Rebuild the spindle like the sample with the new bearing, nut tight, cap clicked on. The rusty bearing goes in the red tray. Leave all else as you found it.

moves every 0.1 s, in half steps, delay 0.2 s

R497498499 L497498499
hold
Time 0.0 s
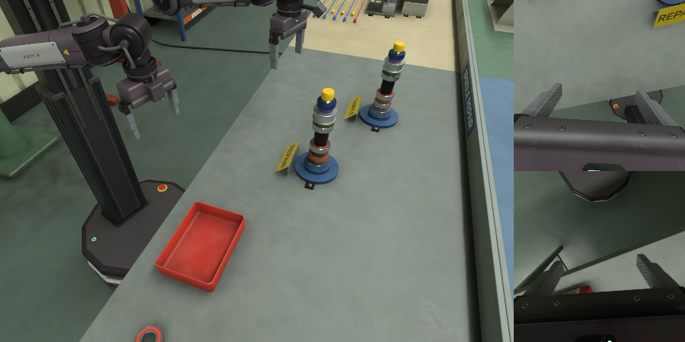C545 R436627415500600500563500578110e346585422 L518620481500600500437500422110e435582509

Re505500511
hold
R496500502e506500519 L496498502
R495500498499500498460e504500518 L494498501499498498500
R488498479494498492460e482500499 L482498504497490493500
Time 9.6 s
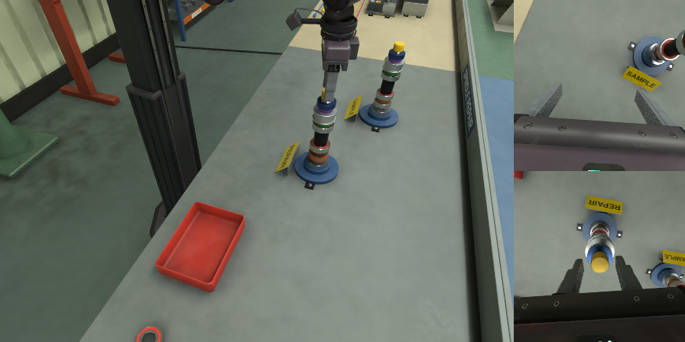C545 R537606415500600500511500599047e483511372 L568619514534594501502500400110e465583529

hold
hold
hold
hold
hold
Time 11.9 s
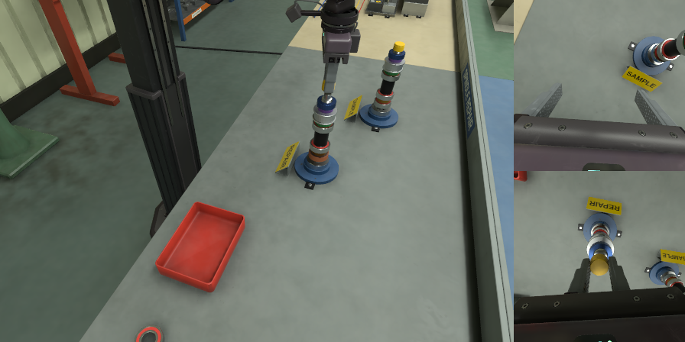C545 R536603415500600500511500599026e483506372 L568619514534594501502500400110e465582529

R452496514500490500500
R433508519500486500500
R421526520500484500500
R425550521500480500500e488522485
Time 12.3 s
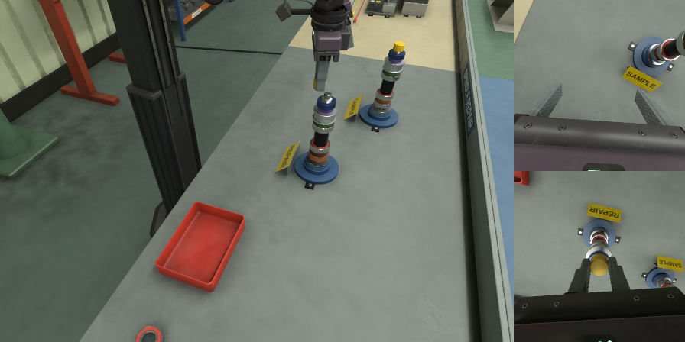C545 R530602417500600500506500600026e481506370 L568619515534594501502500400110e465582529

R439570520500476500500e498532499
R449582517500476502500e500542500
R453584516502480500500e501544506
R453586516500480498500
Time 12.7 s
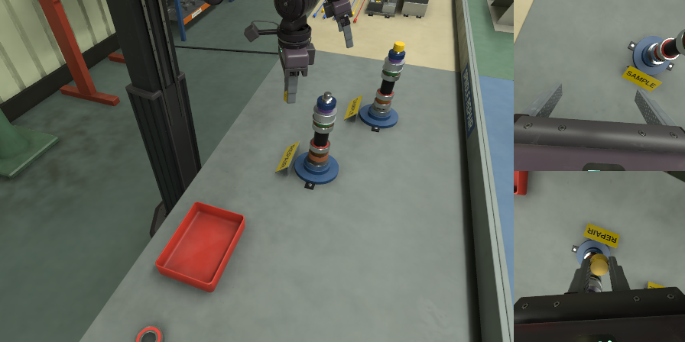C545 R515615421500600500490500599026e478511367 L568619514534594501502500400110e465583529

R453586516500480500500
R453588518500480500500
R455588518500480498500e504548517
R459588517501480498500e501552520
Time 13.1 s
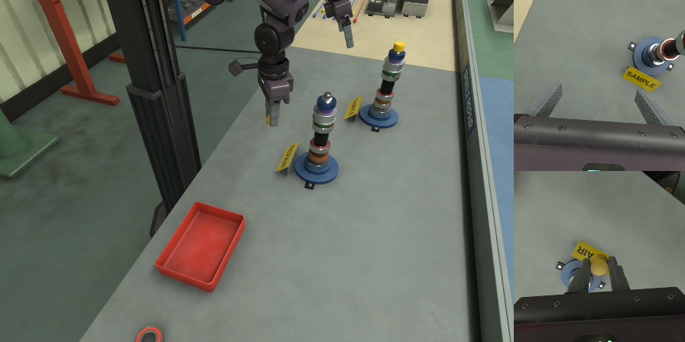C545 R505635425499600500474500597026e479522369 L568619514534594501502500400110e466583530

R461586516502482500500e483570515
R463582516500484500500e468580510
R468572512500486500500e473566515
R481552507500490500500
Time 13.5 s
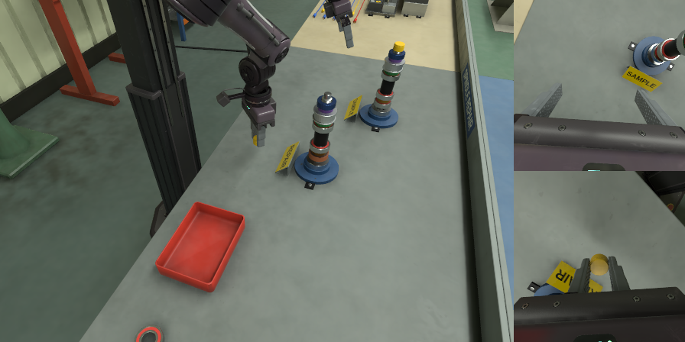C545 R496655429500600500460500592026e478536373 L568619515534594501502500400110e466583530

R493532504500496498521
R499514502
hold
hold
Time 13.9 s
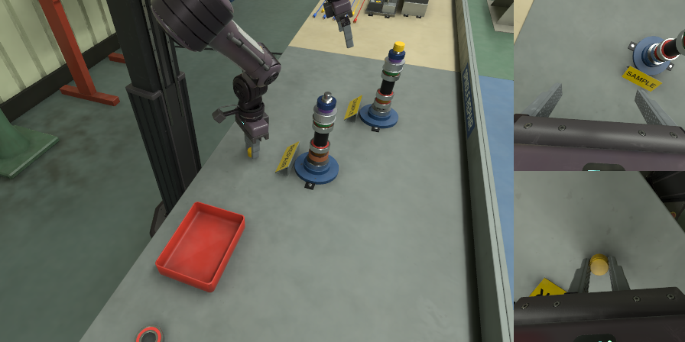C545 R493665430500600500455500589026e474546376 L568619514534594501502500400110e466583529

hold
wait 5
R500500500
hold
R500500500
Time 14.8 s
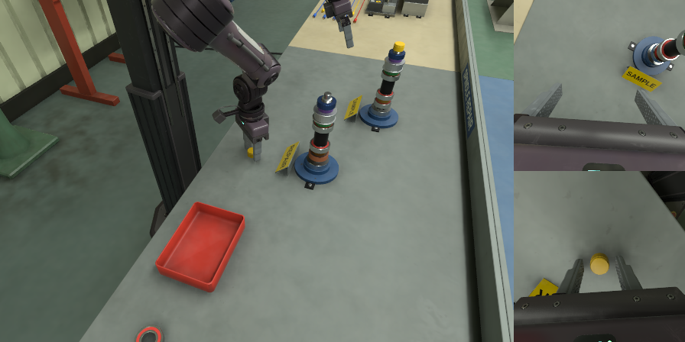C545 R493665430500600500455500589047e474546376 L568619515534594501502500400110e466583529

hold
hold
R505476503500506500511
R514450507500512500500
R524426506500518500500
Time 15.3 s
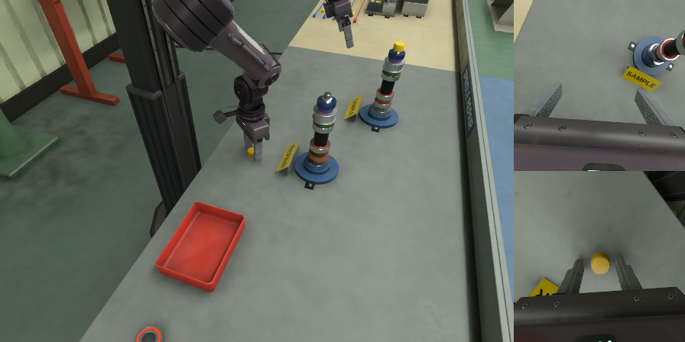C545 R493665430500600500455500589047e474546376 L568619515534594501502500400110e466583529

R532410504500522502500e512458482
R540404496500524502500e514452484
R547406490500524500500e511454485
R551412483500528500500e507458488
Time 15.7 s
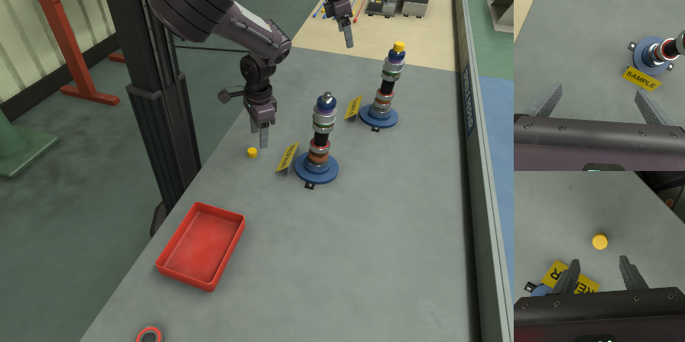C545 R499650431500600500467500594058e475540373 L568619514534594501502500400110e466583529

R556416475500532500500e508458492
R560418468500530500500
R563420465500526500500
R563422465500526500500e512454499
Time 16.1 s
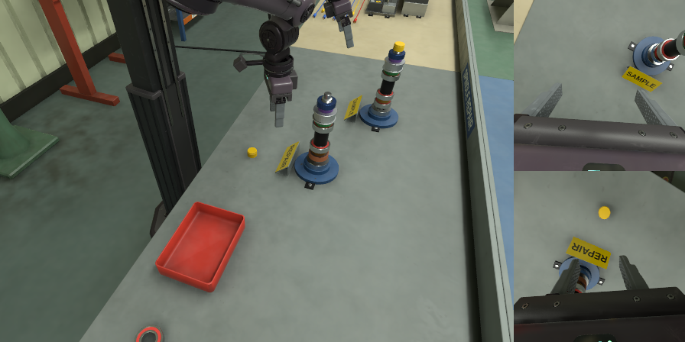C545 R511630428500600500488500599058e477530370 L568619515534594501502500400110e466583529

R561426466498526500500e517442504
R557432471500524500500e518438508
R549448475500520500500e520444513
R545484480500516500500e521474519
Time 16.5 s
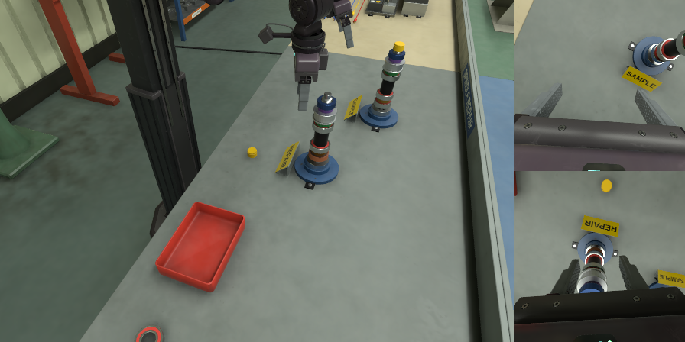C545 R525613420500600500509500600058e479519369 L568619514534594501502500400110e466583529

R538518488500512500500
R521534495
R508534498500502500460
R498522500500500498460
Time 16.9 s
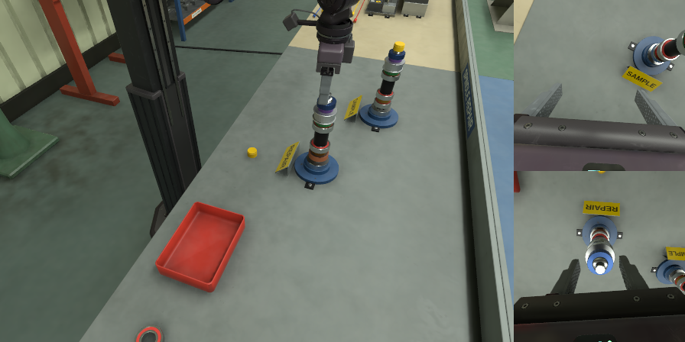C545 R536609415500600500522500598058e483513372 L568619515534594501502500400110e465582529

R496508501500500498460
hold
hold
hold
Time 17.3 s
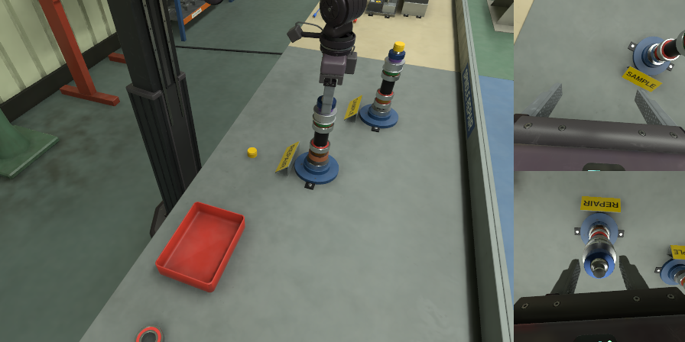C545 R537614415500600500523500597058e484516373 L568619514534594501502500400110e465582529

hold
R496498501500500500460
R496498499500500500460
R496498499500500500490
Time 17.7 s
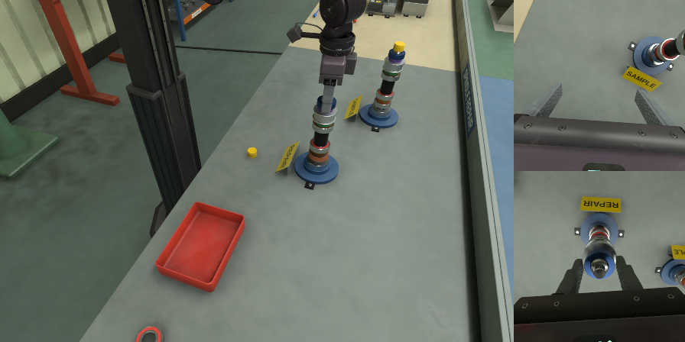C545 R537614415500600500523500597043e484516373 L568619515534594501502500400110e465582529

R496498499500500500490
R496498499500500500490
hold
R496498499500476500500
R496498499500434500500
R498498499500406500500e511474510
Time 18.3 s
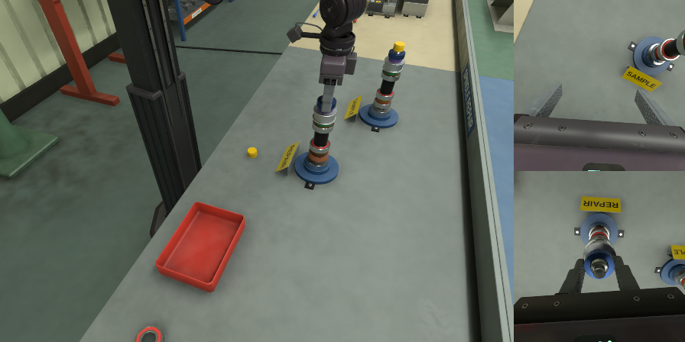C545 R537614415500600500523500597043e484516373 L568619515534594501502500400110e465582529

R498498499500396500500
R498498499500396500500e511468512
R498498499500396500500
R498498499500396500500
